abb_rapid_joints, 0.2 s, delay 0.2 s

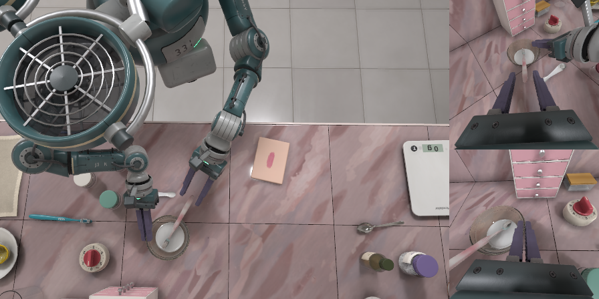R joints 39 74 -74 123 4 -83 -63, 363 -398 49, 61 -55 -57, -73 -68 -12, 4. L joints 63 -14 -65 61 63 -55 165, 378 -235 114, 17 -73 -67, -98 -22 0, 38. Torso joints 571. Camera 513 -226 1012, -18 15 -97, 70 72 -2
T_ROB_R: MoveAbsJ [38.8,73.5,-73.5,123.2,3.9,-83.1,-62.8], vmax, fine, tool0;
T_ROB_R: g_MoveTo 4.3;
T_ROB_L: MoveAbsJ [63.0,-13.5,-65.0,61.1,62.6,-54.6,164.7], vmax, fine, tool0;
T_ROB_L: g_MoveTo 37.7;
Set_torso [571.1];

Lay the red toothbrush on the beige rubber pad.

T_ROB_R: MoveAbsJ [38.8,73.4,-73.5,123.1,4.0,-83.3,-63.0], vmax, fine, tool0;
T_ROB_R: g_MoveTo 0.0;
T_ROB_L: MoveAbsJ [62.7,-15.5,-65.1,57.5,62.7,-53.1,162.8], vmax, fine, tool0;
